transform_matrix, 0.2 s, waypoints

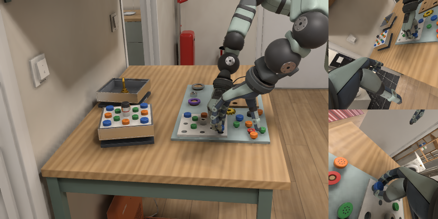R 461 80 42, 0 -1 -100, 36 93 -1, 20, tips 13 24 104, 20 57 105, 5 56 105, -9 35 47. L 415 340 182, 1 0 -100, -90 44 -1, 81, tips 13 10 103, 18 -89 104, 3 -89 105, -11 -90 102. Base. Camera 439 1123 563, 17 -90 -40, -98 -16 -5
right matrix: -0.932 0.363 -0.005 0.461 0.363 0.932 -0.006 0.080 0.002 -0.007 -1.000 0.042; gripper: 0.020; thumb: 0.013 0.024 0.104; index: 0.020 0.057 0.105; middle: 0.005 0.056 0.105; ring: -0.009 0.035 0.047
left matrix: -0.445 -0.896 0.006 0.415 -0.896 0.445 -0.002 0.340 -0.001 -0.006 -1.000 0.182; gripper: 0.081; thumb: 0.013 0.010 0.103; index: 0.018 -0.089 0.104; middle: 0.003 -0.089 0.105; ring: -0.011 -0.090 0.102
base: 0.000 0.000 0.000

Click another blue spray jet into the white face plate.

right matrix: -0.932 0.363 -0.005 0.460 0.363 0.932 -0.005 0.080 0.003 -0.007 -1.000 0.039; gripper: 0.005; thumb: 0.013 0.037 0.100; index: 0.019 0.050 0.103; middle: 0.005 0.050 0.103
left matrix: -0.445 -0.896 0.006 0.415 -0.896 0.445 -0.002 0.339 -0.001 -0.006 -1.000 0.182
